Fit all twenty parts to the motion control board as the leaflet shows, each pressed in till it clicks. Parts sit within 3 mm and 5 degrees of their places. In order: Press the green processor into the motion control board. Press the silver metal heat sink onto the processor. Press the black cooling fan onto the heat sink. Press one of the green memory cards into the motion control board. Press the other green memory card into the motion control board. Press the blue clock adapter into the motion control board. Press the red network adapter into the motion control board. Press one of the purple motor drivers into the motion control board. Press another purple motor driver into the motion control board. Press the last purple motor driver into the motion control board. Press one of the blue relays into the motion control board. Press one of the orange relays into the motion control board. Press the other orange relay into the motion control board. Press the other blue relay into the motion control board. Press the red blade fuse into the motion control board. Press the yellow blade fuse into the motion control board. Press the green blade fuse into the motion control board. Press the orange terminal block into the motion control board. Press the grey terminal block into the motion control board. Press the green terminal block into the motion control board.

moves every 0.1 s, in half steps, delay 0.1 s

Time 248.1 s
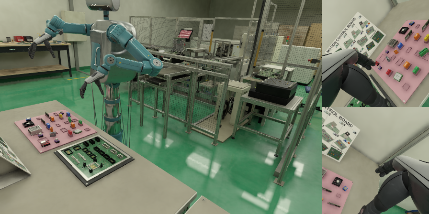C522 R321554560500600500417500444096t515488623i521606624m504606625e306513637 L404598524500600500583500556096t515512623i521394624m504394625e491561565

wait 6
B500502502
B500508509
B500517519
L503502495 B499527530
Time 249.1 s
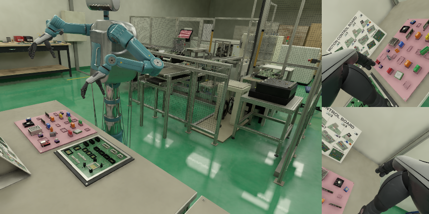C522 R323554557500600500418500443096t515488623i521606624m504606625e306513635 L407598523500600500582500557096t515512623i521394624m504394625e492561565

B499537540
B499545549
B498551557
B497557563
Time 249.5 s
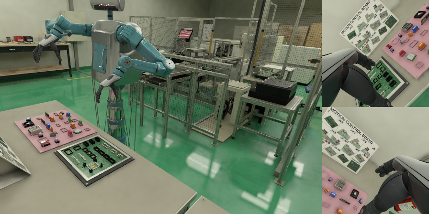C522 R342554536500600500425500434096t515488623i521606624m504606625e317513611 L429598512500600500575500566096t515512623i521394624m504394625e510561563

B496561567
B496564571
B496566573
B496566573
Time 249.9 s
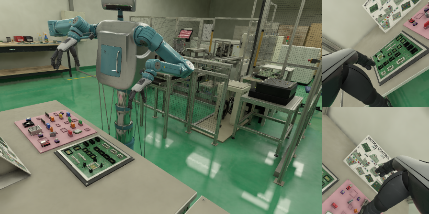C522 R388554500500600500443500418096t515488623i521606624m504606625e342513573 L478598497500600500557500582096t515512623i521394624m504394625e540561566

B496564572
B496562569
B497558564
B497552558
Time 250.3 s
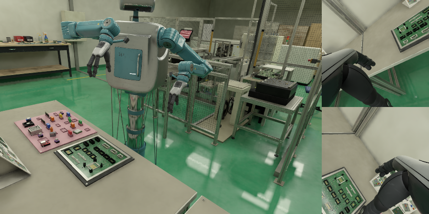C522 R437554478500600500462500407096t515488623i521606624m504606625e377513538 L526598495500600500538500593096t515512623i521394624m504394625e572561576

B498546551
B499538543
B499530534
B500521523
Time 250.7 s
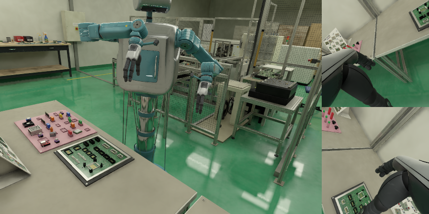C522 R473554469500600500477500403096t515488623i521606624m504606625e406513518 L558598500499600500523500597096t515512623i521394624m504394625e593561587

B500511512
hold
hold
hold
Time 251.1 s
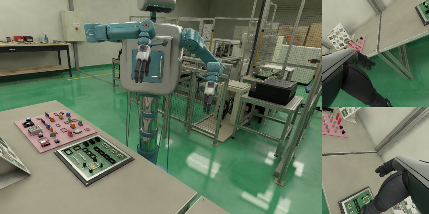C522 R481554468500600500480500402096t515488623i521606624m504606625e415513513 L565598501500600500520500598096t515512623i521394624m504394625e598561591

hold
hold
Re502516499
Re510550499
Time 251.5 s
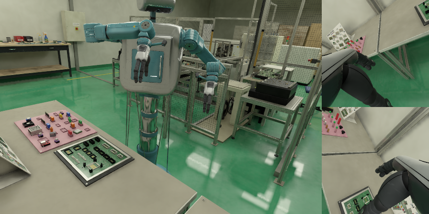C522 R481554468500600500480500402096t515488623i521606624m504606625e415513513 L565598501500600500520500598096t515512623i521394624m504394625e598561591

Re517574501
Re522576504
Re528574508
Re533568511
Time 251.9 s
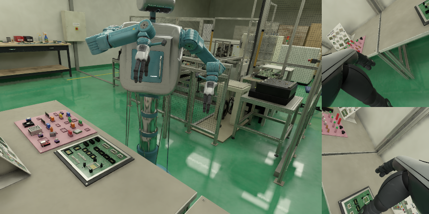C522 R480554468500600500480500402096t515488623i521606624m504606625e418526514 L565598501500600500520500598096t515512623i521394624m504394625e598561591

Re538566515
Re543564518
Re534546514
hold
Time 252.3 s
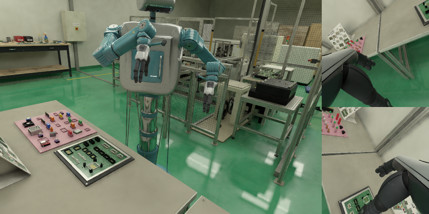C522 R480554468500600500480500402096t515488623i521606624m504606625e426540517 L565598501500600500520500598096t515512623i521394624m504394625e598561591

hold
hold
hold
Ri498500500m500487500
Ri496500500m500461491
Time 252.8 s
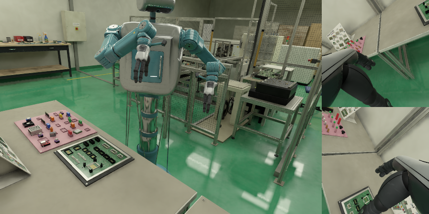C522 R480554468500600500480500402096t515488623i521606624m504606625e428543518 L565598501500600500520500598096t515512623i521394624m504394625e598561591

Ri495500500m501444468
Rm502454454
Ri498500500m502478460
hold
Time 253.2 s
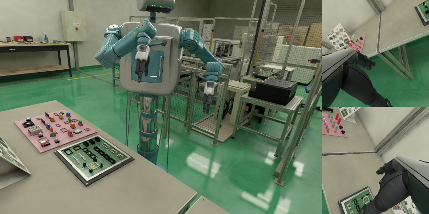C522 R480554468500600500480500402072t515488623i516604624m505546587e428543518 L565598501500600500520500598096t515512623i521394624m504394625e598561591

hold
hold
R483514507500494500500t500504501i500496501e474508504
R465530515500488500500t500510501i500490501e442514508
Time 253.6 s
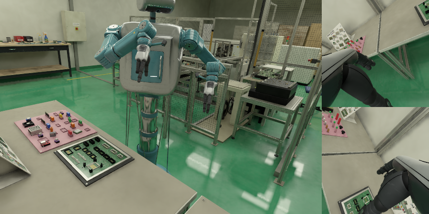C522 R480554469500600500480500402072t515488623i516605624m506544574e428543517 L565598501500600500520500598096t515512623i521394624m504394625e598561591

R445546524500482500500t500512501i500488501e406514513
R431556528500476500500t500512499i500487495e388518525
R424564532502474499500t500511494i500487488e387532542
R423566535502474499500t500512487i500487483e394540556
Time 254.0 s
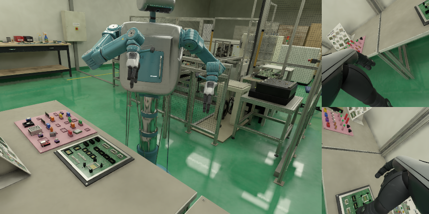C522 R468564474500600499495499400049t516503624i516588623m506544574e410546521 L565598501500600500520500598096t515512623i521394624m504394625e598561591

R423566535502474499500t500511484i499496492
R422566533500472500500t499504491i500497494
R422568533500472500500i500500499
R420566533502474499500t500504500i501495498m500500499
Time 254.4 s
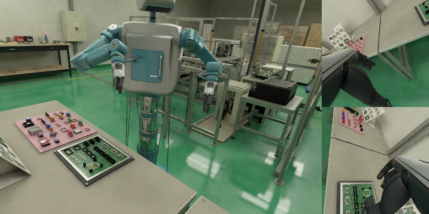C522 R451579481500600499515499401032t515514609i516579609m506544574e388554535 L565598501500600500520500598096t515512623i521394624m504394625e598561591

R422566533502474499500t501502498i500499499m500499500
R422566533500474500500t500504500i500497499m500500499
R422566533500472500500t501500498i500502499m500500501
R420566533500472500500
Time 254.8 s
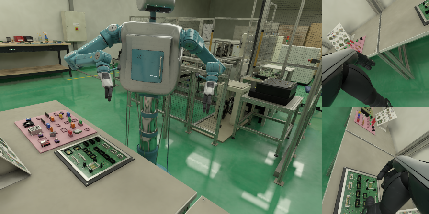C522 R435593488500600500534500406028t515517609i516576608m506543574e371556554 L565598501500600500520500598096t515512623i521394624m504394625e598561591

R420566533500474500500
R422566533500474500500
R422566533502474499500
R422568533502474499500
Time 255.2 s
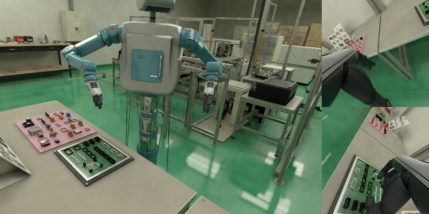C522 R418607496500600500553500415030t516516607i516578607m506544575e360550570 L565598501500600500520500598096t515512623i521394624m504394625e598561591

R422566533500472500500
R423566535500472500500
R422566533500472500500
R422566533500472500500
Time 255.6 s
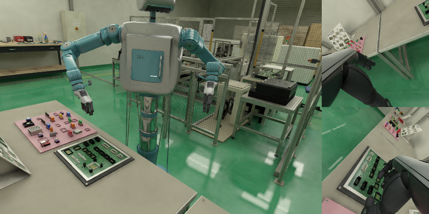C522 R401621503500600500568500427030t516516607i516578607m506544575e356545578 L565598501500600500520500598096t515512623i521394624m504394625e598561591

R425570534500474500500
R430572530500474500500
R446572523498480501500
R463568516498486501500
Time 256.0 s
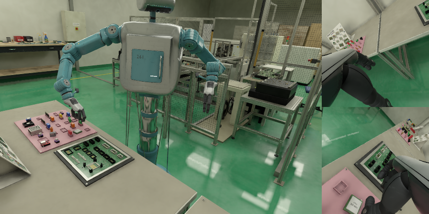C522 R387635509500600501580500439030t516516607i516578607m506544575e357548580 L565598501500600500520500598096t515512623i521394624m504394625e598561591

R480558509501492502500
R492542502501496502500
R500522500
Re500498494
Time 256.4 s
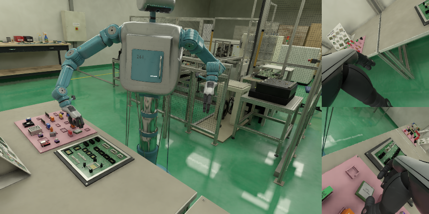C522 R382647511500600500584500445030t516516607i516578607m506544575e362556578 L565598501500600500520500598096t515512623i521394624m504394625e598561591

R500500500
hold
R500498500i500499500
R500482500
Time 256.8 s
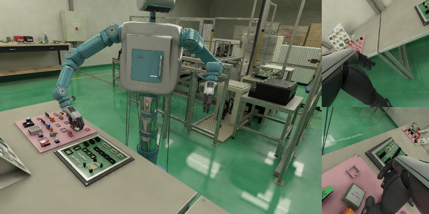C522 R382648511500600500584500445030t516516607i516578607m506544575e362556577 L565598501500600500520500598096t515512623i521394624m504394625e598561591

R500462500
R500448500
R500442500
R500450500
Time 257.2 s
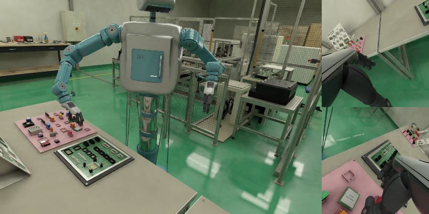C522 R382639511499600500584500445030t516516607i516577607m506544575e359551579 L565598501500600500520500598096t515512623i521394624m504394625e598561591

R500464500
R500482500
R500494500
hold
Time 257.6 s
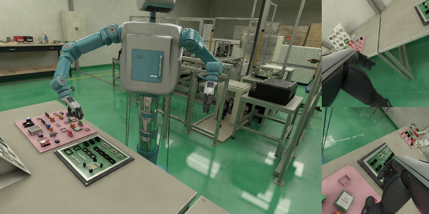C522 R382633511500600500584500445030t516516607i516577607m506544575e356546581 L565598501500600500520500598096t515512623i521394624m504394625e598561591

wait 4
R498500501
hold
hold
hold
B503502500
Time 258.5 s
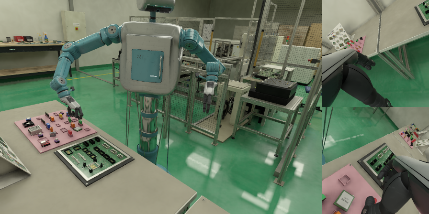C522 R381633511500600500584500445030t516516607i516577607m506544575e356546581 L565598501500600500520500598096t515512623i521394624m504394625e598561591

B514508500
B527517500
B537523500
B541526500
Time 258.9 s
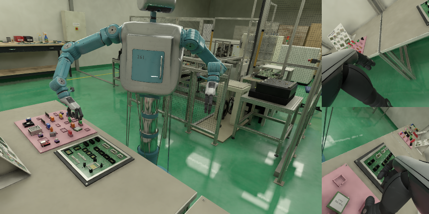C522 R383633506500600500584500445030t516516607i516577607m506544575e359546575 L567597496500600500520500598096t515512623i521394624m504394625e600561584

B538524500
B529519500
B516510500
hold
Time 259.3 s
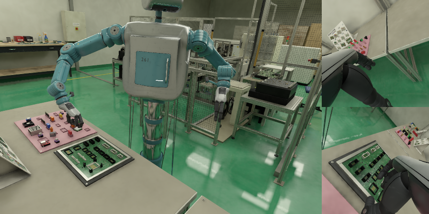C522 R390633487500600500584501445030t516516607i516577607m506544575e366546557 L574598477500600500520500598096t515512623i521394624m504394625e607561566

hold
hold
hold
hold
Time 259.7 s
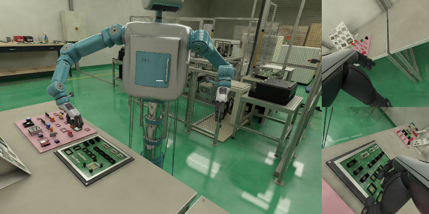C522 R391633486500600500584500445030t516516607i516577607m506544575e366546556 L574598476500600500520500598096t515512623i521394624m504394625e608561565

hold
hold
R498500507500492500500
R497502511500482500500
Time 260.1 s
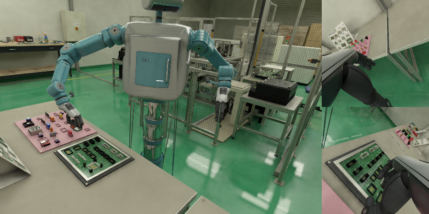C522 R391633486500600500584500445030t516516607i516577607m506544575e366546556 L574598475500600500520500598096t515512623i521394624m504394625e608561565

R495504518500474500500
R491506524500468500500
R489506526500464500500
R491506526500462500500
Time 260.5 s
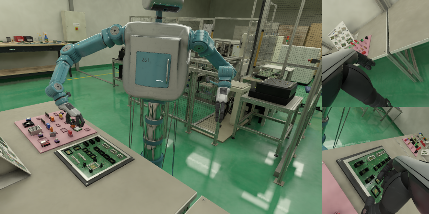C522 R390633489500600500592500461030t516516607i516577607m506544575e366547555 L574598475500600500520500598096t515512623i521394624m504394625e608561565

R491506526500462500500
R491506526502462499500
R489506526502462499500
R492506528500462500500
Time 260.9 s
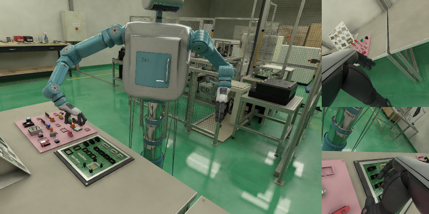C522 R388635495500600500599500488030t516516607i516577607m506544575e367549553 L574598475500600500520500598096t515512623i521394624m504394625e608561565

R492506528500462500500
R491504526501462502500
R489506526501462502500
R489506526502462499500
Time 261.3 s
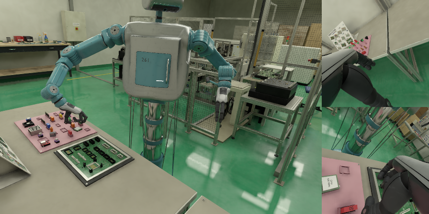C522 R386636501500600499599500517030t516516607i516577607m506544575e368550551 L574598475500600500520500598096t515512623i521394624m504394625e608561565

R491506526502462499500
R491506526500462500500
R492506528500462500500e498494492
R490504528501462502500
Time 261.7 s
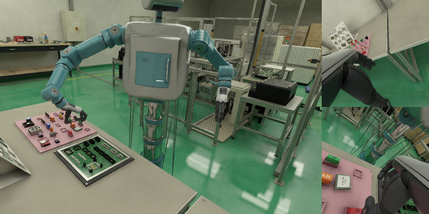C522 R384637506500600500590500544030t516516607i516577607m506544575e369550550 L574598475500600500520500598096t515512623i521394624m504394625e608561565

R489504526501462502500
R492506528500462500500
R492510528500462500500
R491512526502462499500
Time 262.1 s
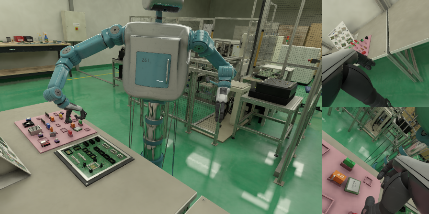C522 R382638511500600500576500565030t516516607i516577607m506544575e368549549 L574598475500600500520500598096t515512623i521394624m504394625e608561565

R493520523502466499500
R493528519500470500500
R494534514501480502500
R497534509501490502500
